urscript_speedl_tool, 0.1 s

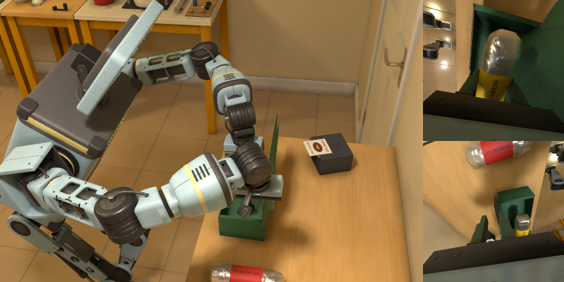R 87 911 846, 16 94 29, -97 10 23, 26. L 55 1006 1074, 7 100 -2, 97 -7 -23, 57. Base. Camera 1132, -3 63 77, 100 5 0

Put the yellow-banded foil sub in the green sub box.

speedl(in_tool([-0.015, 0.021, 0.005, 0.00, 0.00, 0.00]), a=5) # right
rq_move(195) # right
speedl(in_tool([0.000, -0.002, 0.040, 0.00, 0.00, 0.00]), a=5) # left
rq_move(127) # left
set_base([0.000, 0.000, 0.00])
